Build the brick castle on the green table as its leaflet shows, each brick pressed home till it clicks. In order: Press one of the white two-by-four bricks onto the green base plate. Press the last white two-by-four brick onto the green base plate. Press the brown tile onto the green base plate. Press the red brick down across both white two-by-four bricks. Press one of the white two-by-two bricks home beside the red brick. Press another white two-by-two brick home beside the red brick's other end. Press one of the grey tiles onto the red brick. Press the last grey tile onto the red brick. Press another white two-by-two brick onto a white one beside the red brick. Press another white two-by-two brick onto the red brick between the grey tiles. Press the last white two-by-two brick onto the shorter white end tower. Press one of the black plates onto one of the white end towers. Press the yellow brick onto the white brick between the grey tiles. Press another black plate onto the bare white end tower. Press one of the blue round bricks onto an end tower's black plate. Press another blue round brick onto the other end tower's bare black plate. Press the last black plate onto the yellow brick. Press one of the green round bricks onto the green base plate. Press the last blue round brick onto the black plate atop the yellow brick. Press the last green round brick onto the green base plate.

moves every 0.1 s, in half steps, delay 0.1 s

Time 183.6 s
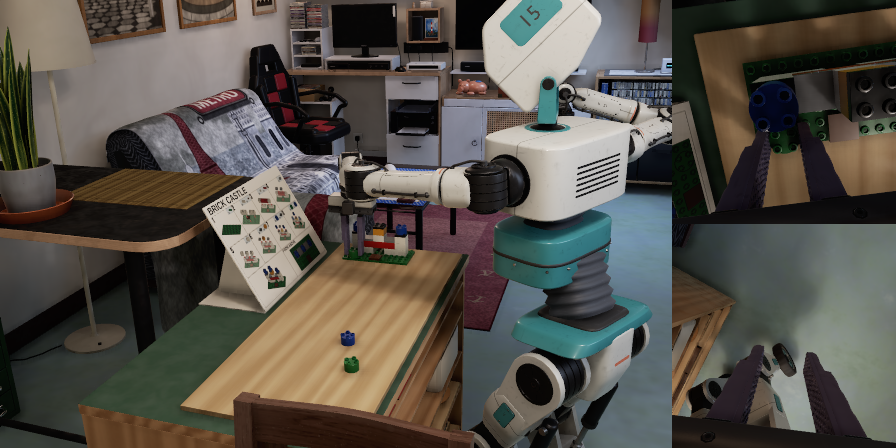C519 R655657760500600500600500501044e724614747 L504696739500600500594500467030e510621664

hold
L500502498500500500514
hold
hold
L500502500
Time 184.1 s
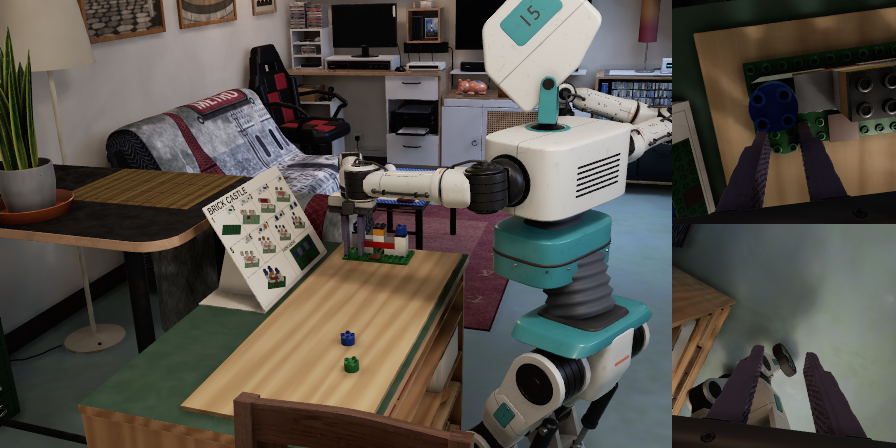C519 R655657760500600500600500501044e724614747 L504696739500600500594500467030e510621664

hold
hold
L500494500
L500486500
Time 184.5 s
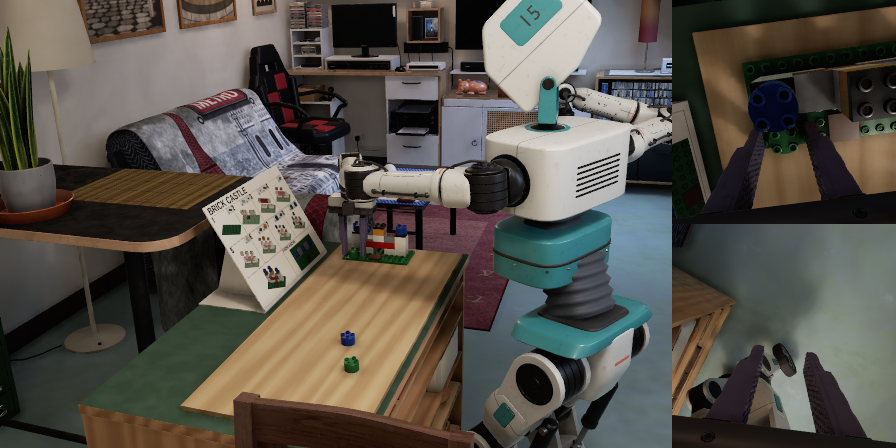C519 R655657760500600500600500501044e724614747 L504696738500600500594500467044e510621664

L500482500
L500478498
L500478484500496500500
L497480462500490500500
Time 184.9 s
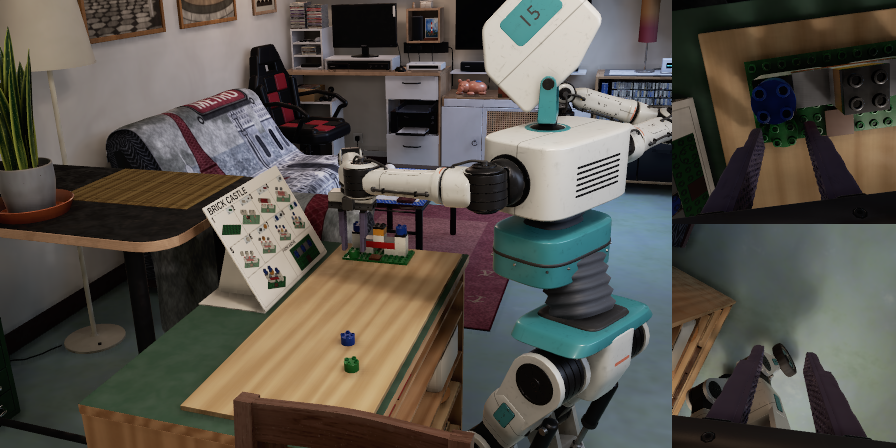C519 R655657760500600500600500501044e724614747 L504692738500600500595500467044e510619663

L496484434500482500500
L496486406500476500500
L493488386498472498500
L493492378498470498500
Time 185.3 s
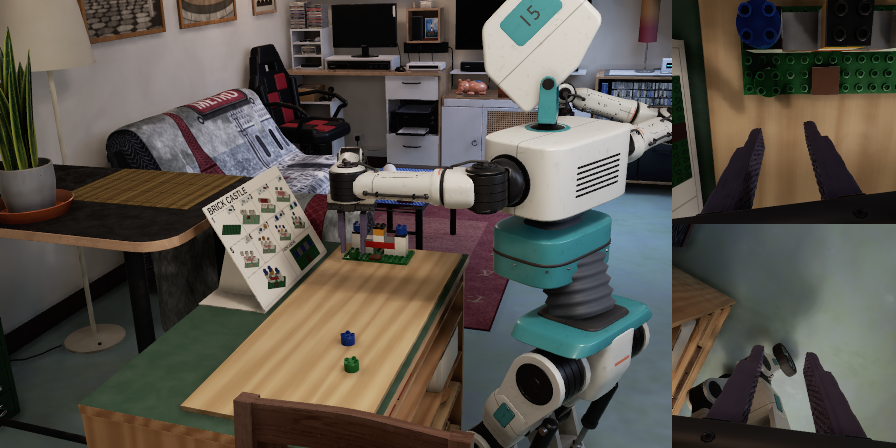C519 R655657760500600500600500501044e724614747 L503688721499600501598501482044e502617649

L493496378498468498500
L493498378498468498500
L493498378498470498500e495490380
L493500378498470498500
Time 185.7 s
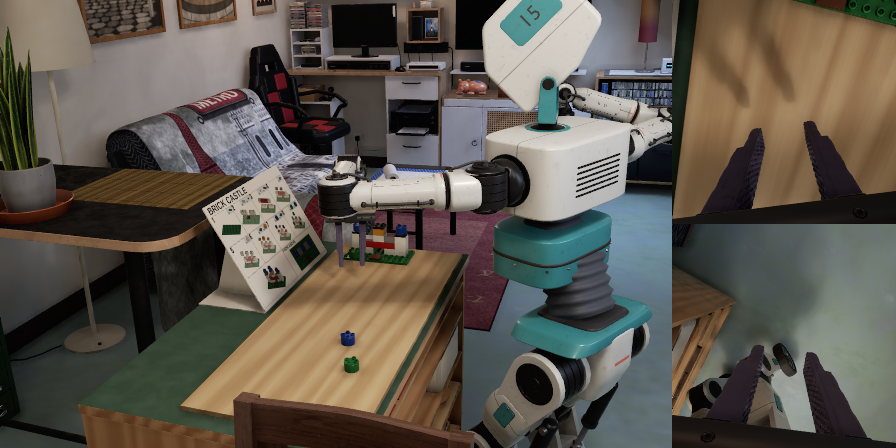C519 R655657760500600500600500501044e724614747 L502687694500600501600500506044e496616623

L493504378498468500500
L493506376498468500500
L493506376498468498500
L493506376498468498500
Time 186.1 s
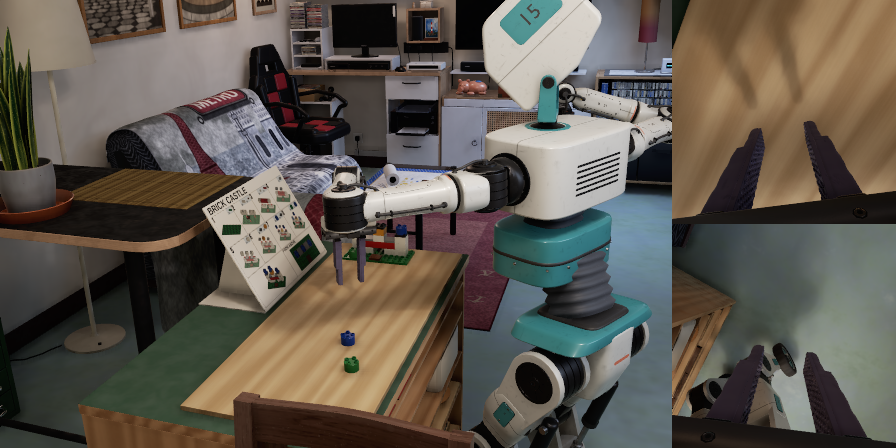C519 R655657760500600500600500501044e724613747 L500688667499600501596501529044e499615595

L493506378498470498500
L493506378498470498500
L493506378498468500500
L493506380498470500500e588492408
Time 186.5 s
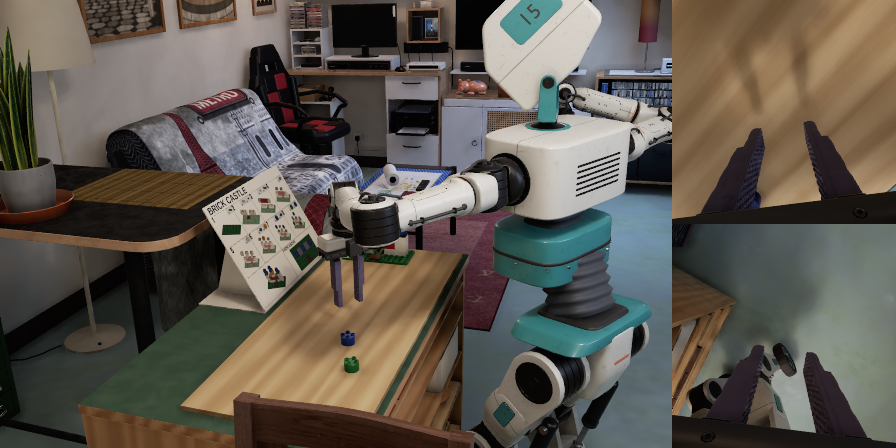C519 R655657760500600500600500501044e724613747 L499689640500600500586500551044e513613570

L493506386498472500500
L493504400500474500500
L496504426498482500500
L499502458498490498500
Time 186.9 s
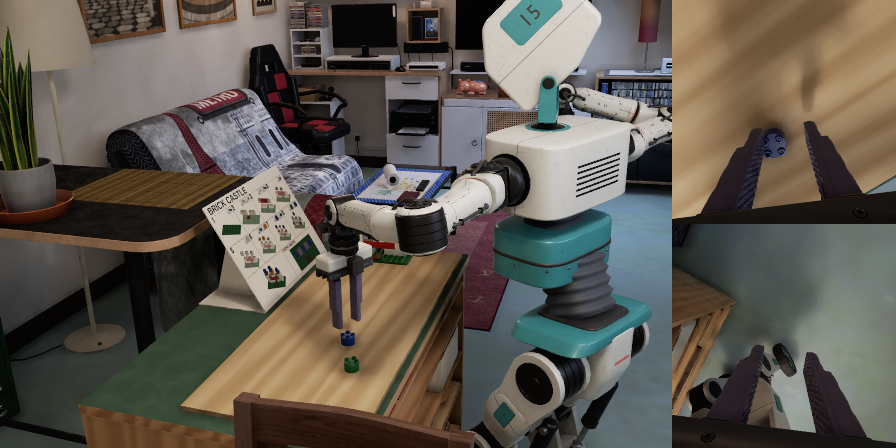C519 R655657760500600500600500501044e724613747 L497690617500600501574500568044e532611553

L500502482
L498502494498498500500
hold
hold
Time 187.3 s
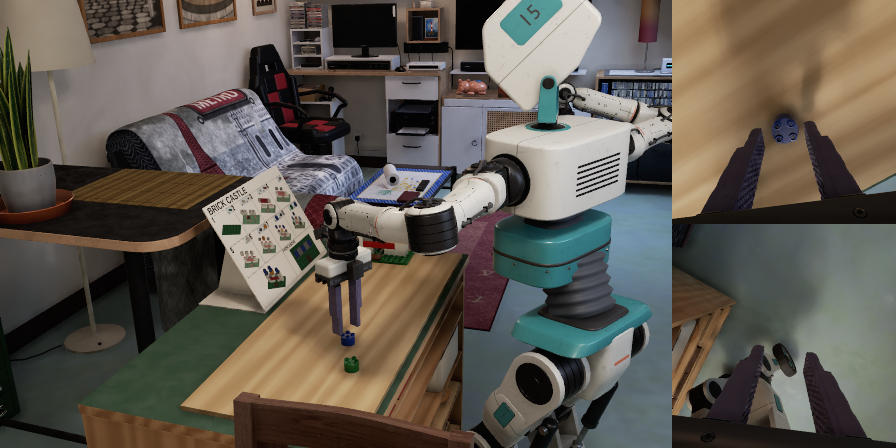C519 R655657760500600500600500501044e724613747 L497691613500600500571500570044e536610550

L502508500
L502518500
L500526500e498506498
L498528500
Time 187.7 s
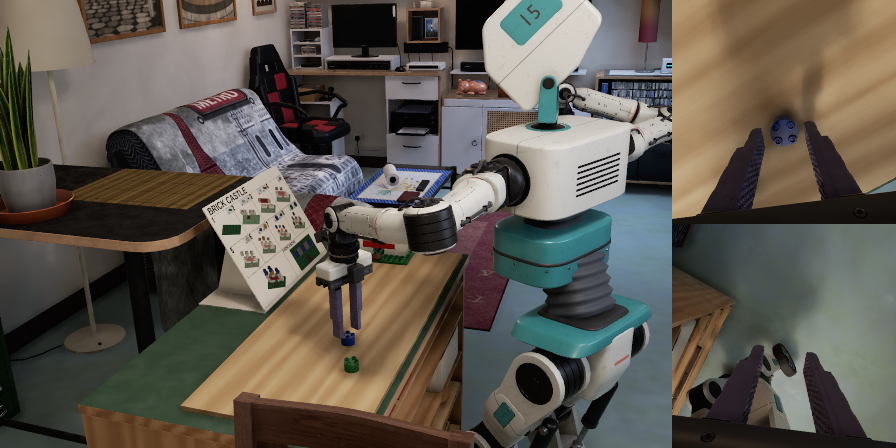C519 R655657760500600500600500501044e724613747 L497693613500600500571500570044e536610551

L500522502
L502512500
hold
hold
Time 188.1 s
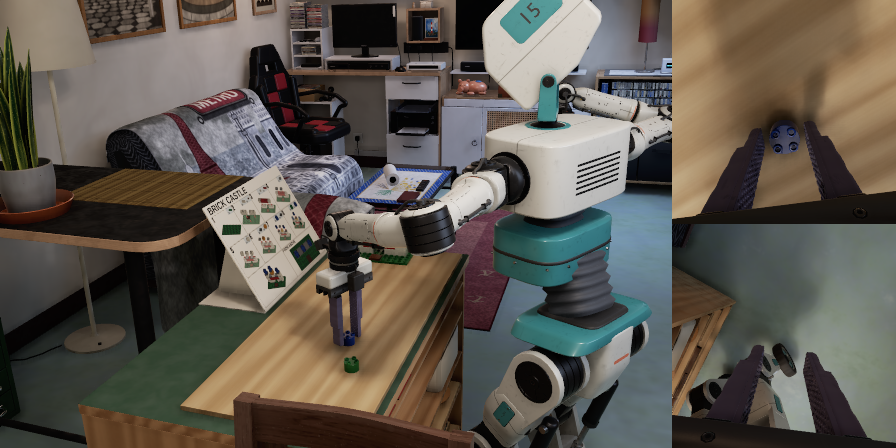C519 R655657760500600500600500501044e724613747 L497697613500600500571500570044e535611551

L500500500500500500460
L500500500500500500460
L500500500500500500460
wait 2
L500500500500500500490
L500498500500500500490
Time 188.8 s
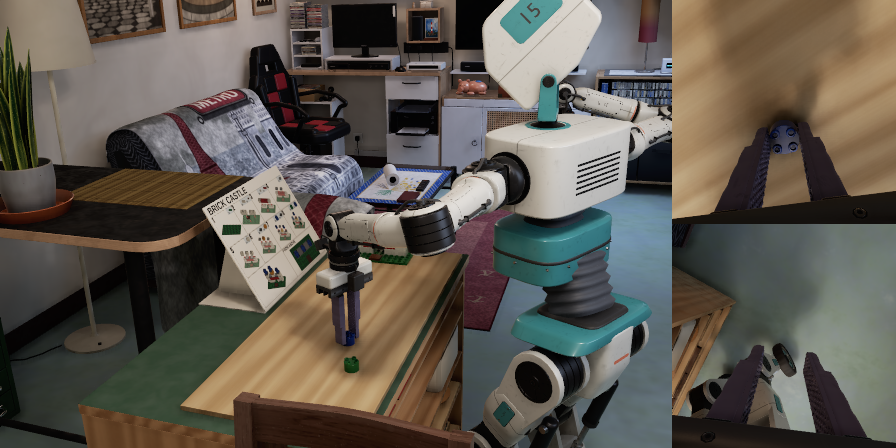C519 R655657760500600500600500501044e724613747 L497697613500600500571500570030e535611551

L500492500500500500490
L500482500
L500474502
L502472506
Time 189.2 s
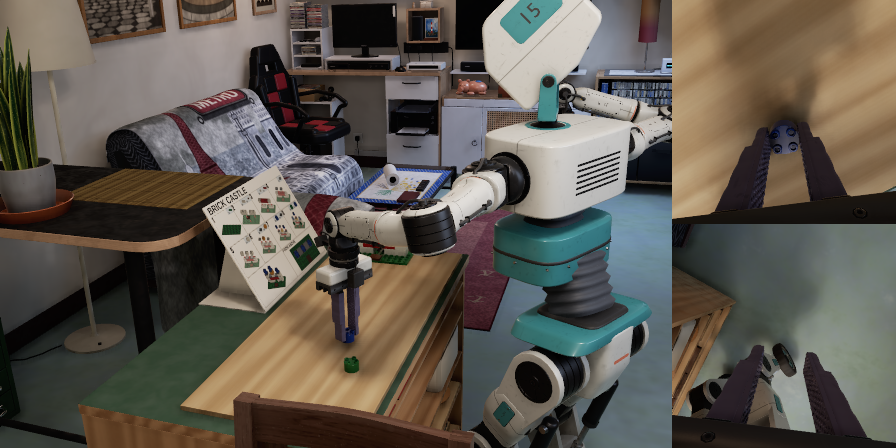C519 R655657760500600500600500501044e724613747 L497694613500600500571500570030e535611551

L505470524500498500500
L509470548500494500500
L514472576500492500500
L519474600500490500500
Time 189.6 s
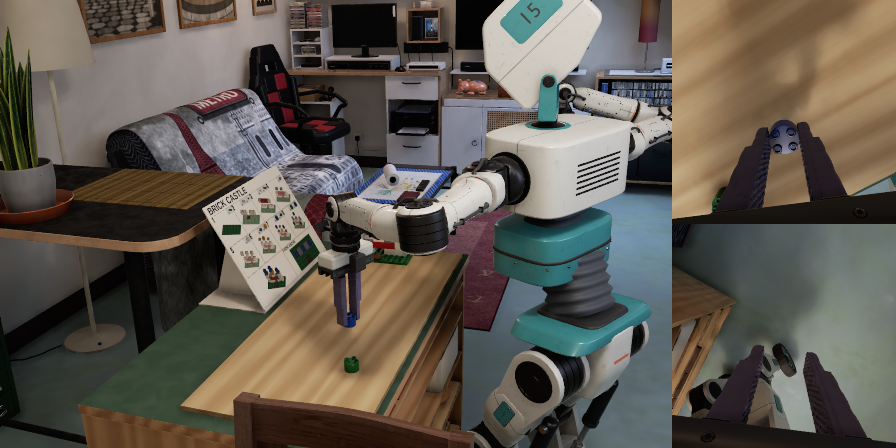C519 R655657760500600500600500501044e724613747 L499688621500600500569500572030e532611553

L521474611500490500500
L523474615500490500500
L523476615502488498500
L523476615502488498500
